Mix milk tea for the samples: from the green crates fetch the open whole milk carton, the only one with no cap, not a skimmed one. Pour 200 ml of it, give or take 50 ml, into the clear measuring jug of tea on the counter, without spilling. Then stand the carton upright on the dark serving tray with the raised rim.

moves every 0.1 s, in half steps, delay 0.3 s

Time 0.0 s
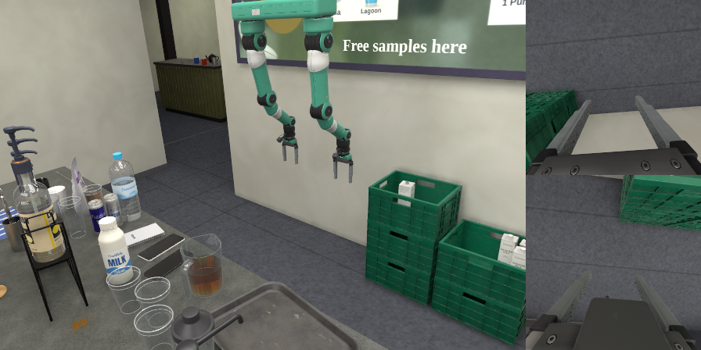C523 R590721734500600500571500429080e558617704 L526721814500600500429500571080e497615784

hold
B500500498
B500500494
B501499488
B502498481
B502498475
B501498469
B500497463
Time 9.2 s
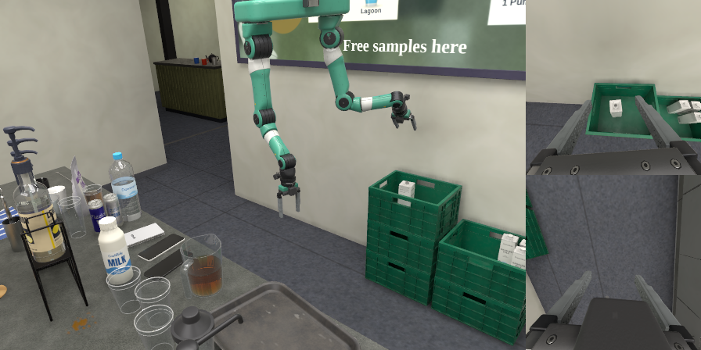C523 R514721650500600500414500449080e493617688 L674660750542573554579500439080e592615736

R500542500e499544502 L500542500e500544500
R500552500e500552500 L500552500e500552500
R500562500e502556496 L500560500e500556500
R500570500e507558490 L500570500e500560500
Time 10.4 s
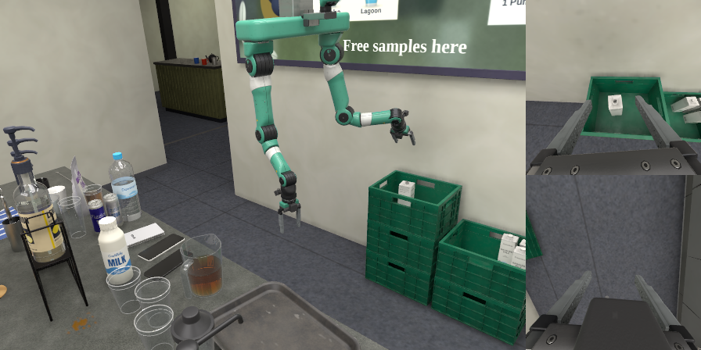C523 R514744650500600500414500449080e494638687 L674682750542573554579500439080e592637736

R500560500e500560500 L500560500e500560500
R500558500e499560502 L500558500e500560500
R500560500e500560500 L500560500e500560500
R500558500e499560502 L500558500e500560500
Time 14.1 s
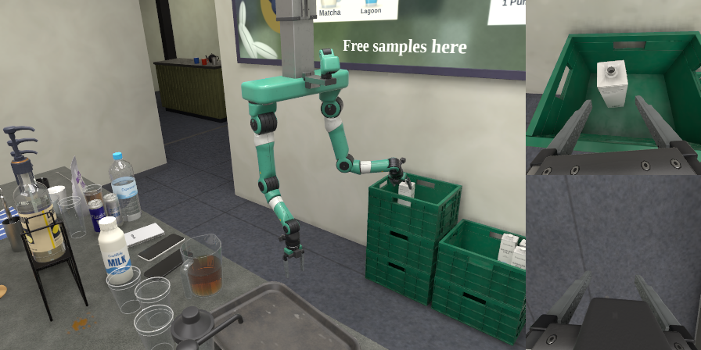C523 R519801648504600493418499443080e491699691 L677746754540575553580500440080e595697737

R590444491475472478500 L534568546
R592440496476472476500 L535566544
R591436504477472474500 L530560540
R590432510477474474500 L525552536
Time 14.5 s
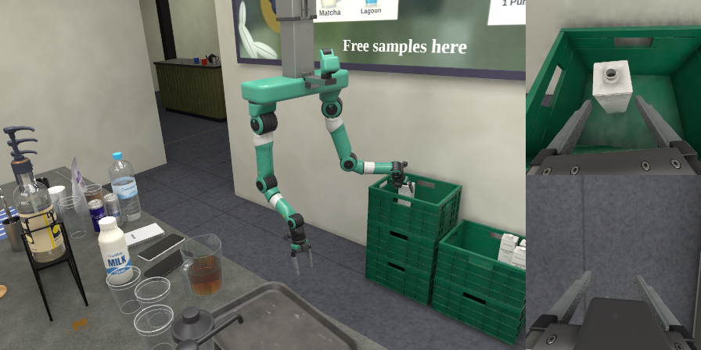C523 R532794644515597481426498433080e489699694 L682755760539575553580500440080e600695738

R587430516479474475500 L519538526
R583430520481474474500 L513526519500500500494
R568440520486478478500 L507516510
R550454516490484482500
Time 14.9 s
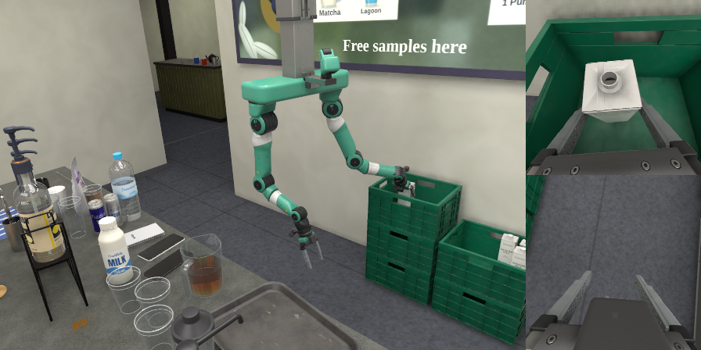C523 R545784645530591472436498423080e485699696 L686764767540575553580500440080e608693739

R530472511 L502504501497500501494
hold
R505494504499498497500 L500500500500500500494
R501498503 L499500502500500500500
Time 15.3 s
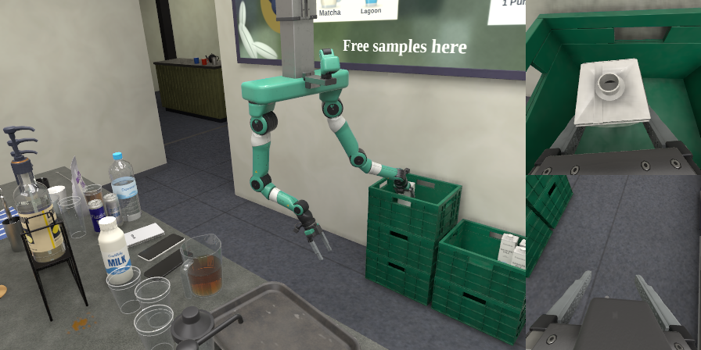C523 R555775647543585469445498417080e482698697 L688767768540575553580500440071e610692739

L499500502500500500494
hold
hold
hold
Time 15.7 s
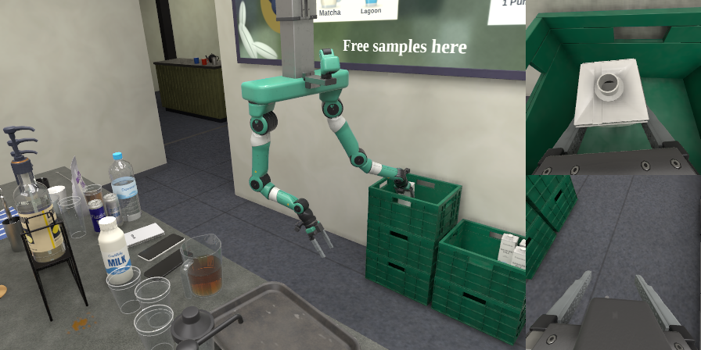C523 R557774648545584469446498416080e481698697 L688767768539575553580500440069e610692739

R507494503499498497500 L500494500
R516484507496494494500 L500486500
R534464518492488488500 L500470500
R548446529490484482500 L504448502
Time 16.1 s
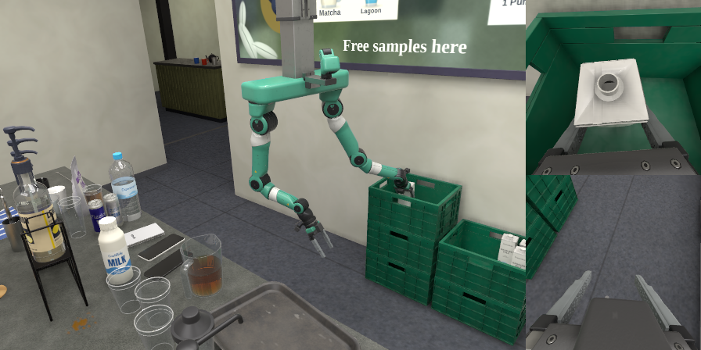C523 R557774648545584469446498416080e481698697 L688767768539575553580500440069e610692739

R561430539488480477500 L506426501
R566420548487476474500 L504404500
R565414554488474473500 L503388499
R561412559488474473500 L503376499
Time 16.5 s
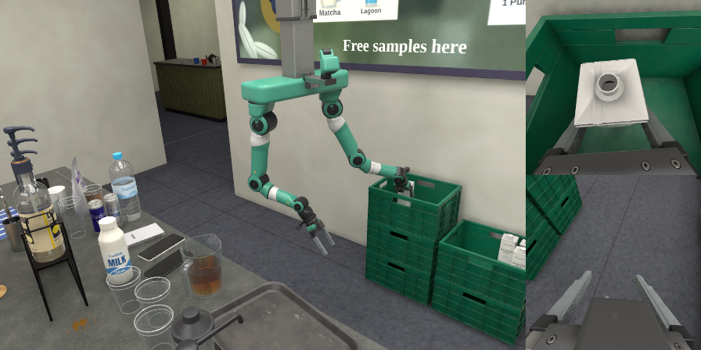C523 R561769650552580469451498413080e479698697 L687763768539576552580500440069e607693740

R558410561489474471500 L504370500
R554408564492476470500 L504368502
R548408568494476471500 L502368501
R545406571494476471500 L502368501
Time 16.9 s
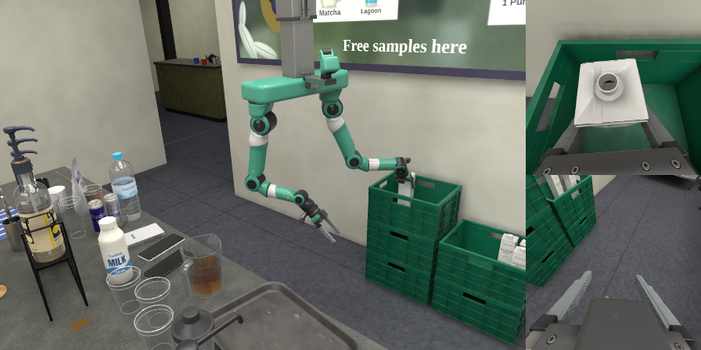C523 R571756658566570471462498408080e475697697 L687747768538576552580501440069e604694740

R539406573494474471500 L504368502
R533404572495474472500 L504368500
R529406572497476472500 L504376502
R521410569498478475500 L504388502
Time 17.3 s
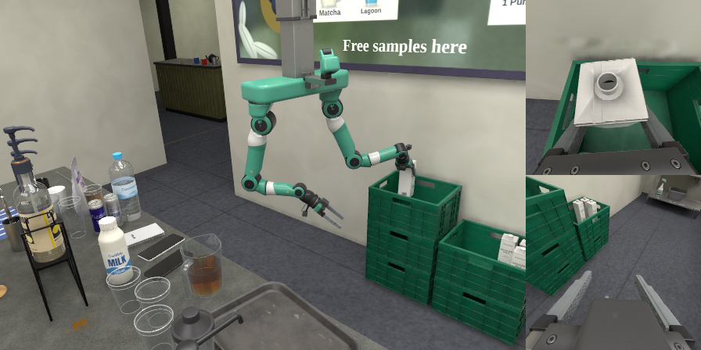C523 R578742668578558478473499404080e470696695 L687728768538576552580501440069e606693740

R515426558499482478500 L502412501
R511446544499486484500 L504434500
R507468527499490488500
R504484515
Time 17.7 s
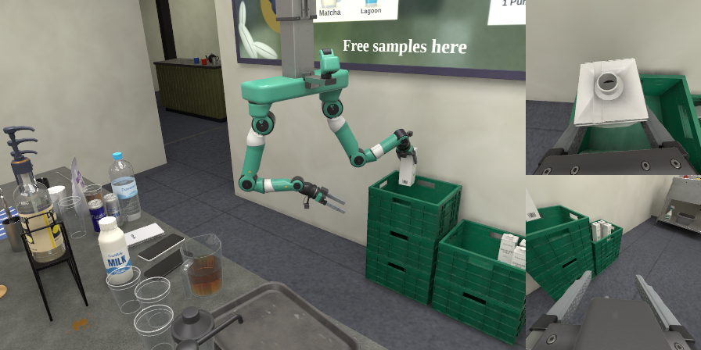C523 R582728679588546487485500401080e467695693 L687710768539576552580501440069e612691739

L502488501
hold
hold
hold
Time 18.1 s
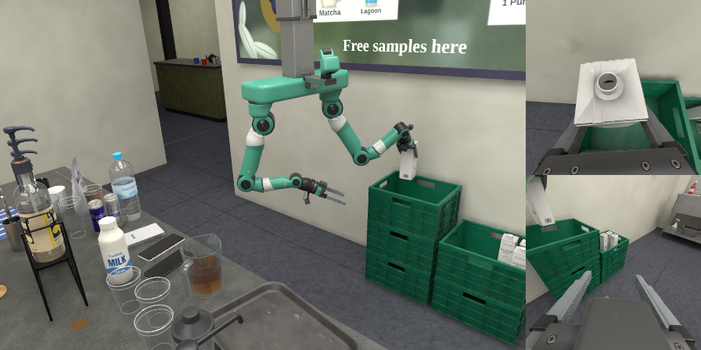C523 R583722683591541491490500400080e466695692 L687705768539576552580500440069e614690739

hold
hold
hold
R504500502 L504494502
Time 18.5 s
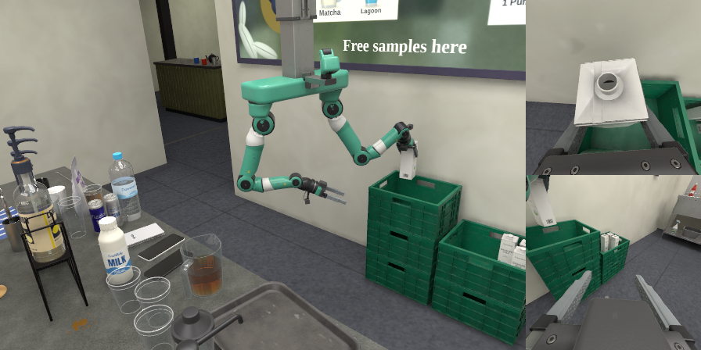C523 R583722683591540491491500400080e466695692 L687704768539576552580500440069e614690739

hold
hold
hold
hold
